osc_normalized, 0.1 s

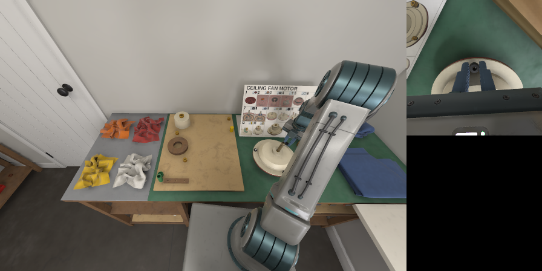R 522 -236 86, 0 0 -100, -70 -72 0, 16. Base. Camera 0 158 716, 64 7 -77, 10 -99 0

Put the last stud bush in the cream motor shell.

[-0.008, 0.011, 0.005, 0.000, 0.000, 0.000, 0.77, 0.000, 0.000, 0.000]
